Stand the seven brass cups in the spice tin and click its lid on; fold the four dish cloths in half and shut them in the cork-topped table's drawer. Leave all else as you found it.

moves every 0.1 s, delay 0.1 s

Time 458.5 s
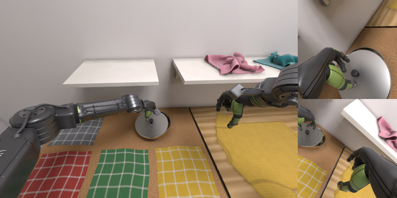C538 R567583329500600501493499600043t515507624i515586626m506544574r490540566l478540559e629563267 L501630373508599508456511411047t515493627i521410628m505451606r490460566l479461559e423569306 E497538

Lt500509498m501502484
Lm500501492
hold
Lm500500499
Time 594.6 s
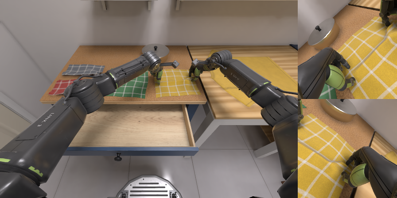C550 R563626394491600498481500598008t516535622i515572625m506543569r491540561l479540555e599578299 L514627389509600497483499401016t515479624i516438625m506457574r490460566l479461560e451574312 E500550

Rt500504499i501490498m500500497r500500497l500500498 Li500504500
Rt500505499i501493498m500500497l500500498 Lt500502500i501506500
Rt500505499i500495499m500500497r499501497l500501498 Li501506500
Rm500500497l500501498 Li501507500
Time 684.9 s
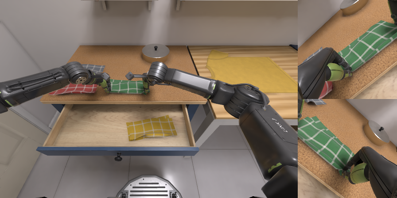C550 R495623366491600498481500598000t515538624i517552626m507545563r490543556l478542551e575578311 L445623365508600499484500401000t513459626i518446626m506455563r490457556l478458551e386564285 E500550

R501496499t500487500i498516500m500499510r500497507l501498506 L501496499t502516499i497484500m500500508r500502508l501503506
R501496499t500486501i498518500m500500509r500499507l501498507 L500496499t503517499i498484499m500500506r500501505l501502507
R501495499t500490500i499512500 L500495499m500499503
R501495499r500501503 L501495499t500505499i500496499m500500502r500500502
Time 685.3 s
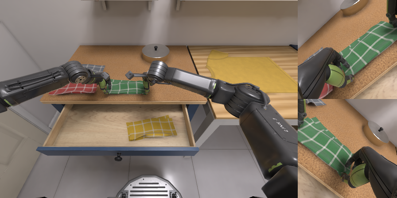C550 R495622366491600498481500598016t515525625i515568625m507544574r490540564l479539558e575577311 L445622365508600499484500401016t515475625i515431626m506455571r490459563l479461558e386564285 E500550

R500494499t500499500r500500502l500500501 L501494499t500501500m500500502r500500502l500500501
R500493499 L501493499i500501500r500500502l500500501
R500492499 L501491499m500501501r500500502
R501491499 L501490499m500501501
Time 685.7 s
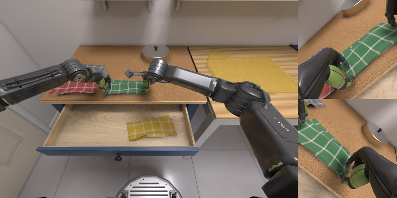C550 R495619366491600498481500598018t515524625i515569625m507544574r490540566l479539559e575576311 L445620364508600499484500401018t515476625i515430625m506456573r490459565l479461560e385563285 E500550

R501490499 L501490499
R501489499 L501490499e500493501
R501490499 L501490499
R501494499 L501493499
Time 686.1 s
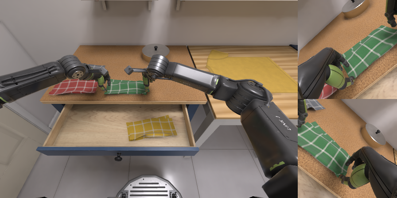C550 R495615366491600498481500598018t515524625i515569625m507544574r490540566l479539559e575574312 L445616365508600499484500401017t515476625i515431625m506457574r490460566l479461560e385560285 E500550

hold
hold
L501500504
L501501510
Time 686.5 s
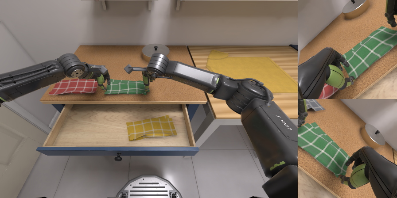C550 R495615366491600498481500598018t515524625i515569625m507544574r490540566l479539559e575574312 L445616365508600499484500401017t515476625i515431625m506457574r490460566l479461560e385560285 E500550

L501503516
L500504519
L500505518
L501505516
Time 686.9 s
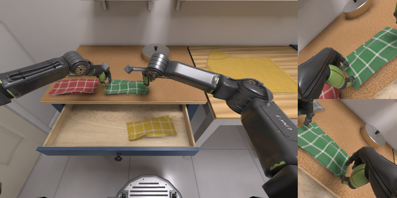C551 R495615366491600498481500598018t515524625i515569625m507544574r490540566l479539559e575574312 L444618372508600498484500401017t515476625i515431625m506457574r490460566l479461560e388561288 E500550

L500507512
L500508507
L501509502
L501508500
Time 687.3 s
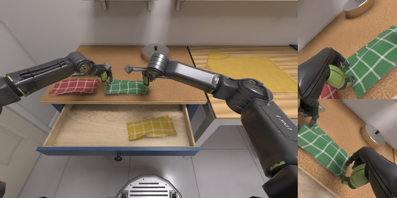C551 R495615366491600498481500598018t515524625i515569625m507544574r490540566l479539559e575574312 L444622377508600499484500401017t515476625i515431625m506457574r490459566l479461560e392564291 E500550

L501507499
L501506499
L501505499
L501505499
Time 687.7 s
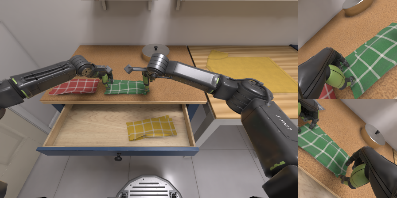C551 R495615366491600498481500598018t515524625i515569625m507544574r490540566l479539559e575574312 L444625377508600499484500401017t515476625i515431625m506457574r490459566l479461560e392565292 E500550

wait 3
L500499499
L500500499
hold
hold
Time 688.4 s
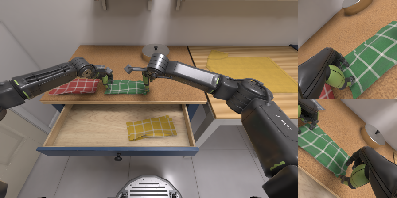C550 R495615366491600498481500598018t515524625i515569625m507544574r490540566l479539559e575574312 L444626377508600499484500401017t515476625i515431625m506457574r490460566l479461560e392566292 E500550

L501500499
hold
L501501499
hold
Lt499500499
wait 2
L501500500
L501499502t500501500i500501500
L502499504t500496500i500505499m500500499r500500499l500500499
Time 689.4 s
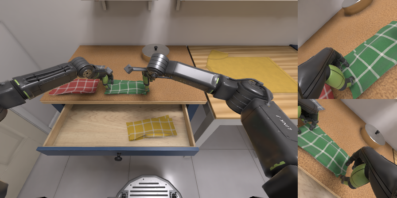C550 R495615366491600498481500598018t515524625i515569625m507544574r490540566l479539559e575574312 L444626377508600499484500401017t515477624i515432625m506457574r490460566l479461560e393566292 E500550

L503499506t501491499i501509498m500500497r500500497l501500497
L503499506t501488498i501511497
L503499506t501492499i501506499m500500497r500500497
L502499505t499506501i499491502m500500502r500500502l500500502
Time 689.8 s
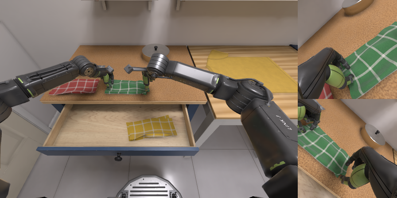C551 R495615366491600498481500598018t515524625i515569625m507544574r490540566l479539559e575574312 L445627380508600498484500401003t516467623i516442623m507457571r490460563l479461557e395566294 E500550

L502498505t499511502r500500502l500500502
L502498504t499511502
L502499502t499508501m500500502r500500502l500500501
Lt499506501i499497500
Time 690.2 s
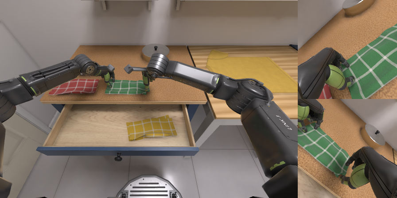C551 R495615366491600498481500598018t515524625i515569625m507544574r490540566l479539559e575574312 L445626382508600499484500401016t515476624i515432625m507457573r490460565l479461559e396566295 E500550

hold
L501500499
Lt500502500
Lt500501500
Li500500501
L501499499i500501500
R503498500 L501495499t500499500e500496500
R505498500 L501491499e500493501
